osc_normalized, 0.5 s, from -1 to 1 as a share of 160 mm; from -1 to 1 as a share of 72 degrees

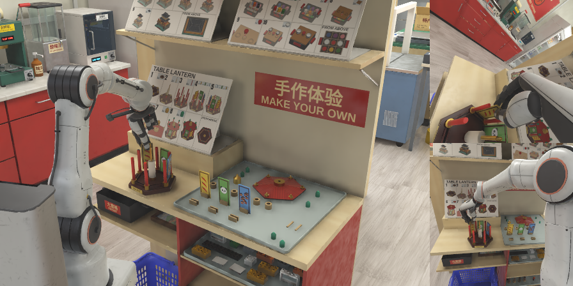R 682 44 142, 17 -21 -96, 82 57 2, 0, tips 21 57 176, 34 78 178, 9 78 178, -14 60 79, -31 60 73. Base. Camera -814 -572 831, 90 21 -39, 22 -97 0

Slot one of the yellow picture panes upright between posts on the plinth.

[-0.015, -0.005, -0.046, -0.003, 0.007, -0.007, 1.00, 0.000, 0.000, 0.000, 0.000, 0.000, 0.000, 0.000, 0.000, 0.000, 0.000, 0.000, 0.000, 0.000, 0.000, 0.000, 0.000, 0.000, 0.000]
